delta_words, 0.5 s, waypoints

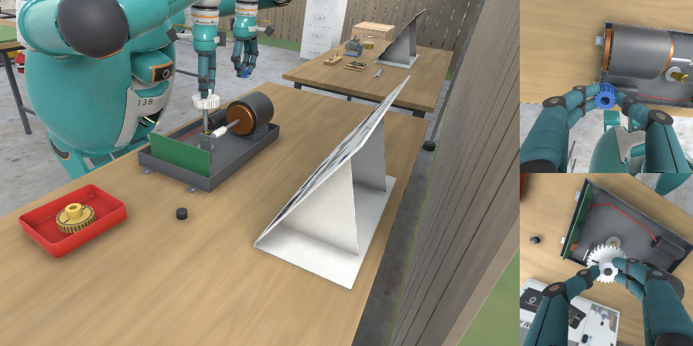R -110 278 803, 0 100 -1, -2 1 100, 16, tips 0 -16 145, 12 16 146, -12 17 147. L -28 285 1011, -1 100 0, -43 0 -90, 20, tips 0 19 145, 12 -16 146, -12 -19 146. Base. Camera 1272, 4 53 85, 100 -7 0

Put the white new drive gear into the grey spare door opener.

R left 4 down 3 away 19 tipaway 1 cw 2 close 15t500526487i500479491m500478491 L right 0 close 15t500483494i500513495m500518492 B500500500
